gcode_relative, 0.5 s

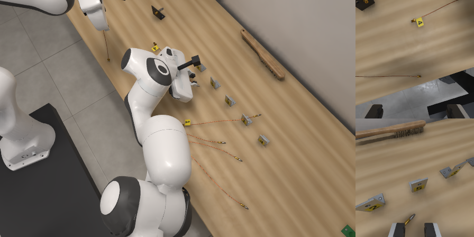R 690 144 65, 67 -30 -68, -41 -91 0, 24. L 533 468 211, 7 -6 -100, -33 -94 3, 80. Camera 402 -320 954, 16 37 -91, 83 -55 -8

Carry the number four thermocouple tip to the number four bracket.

T1 G91 G1 X-10.2 Y18.4 Z-3.7 A-0.4 B0.4 C0.1 S23.9
T2 G91 G1 X-0.1 Y0.1 Z0.0
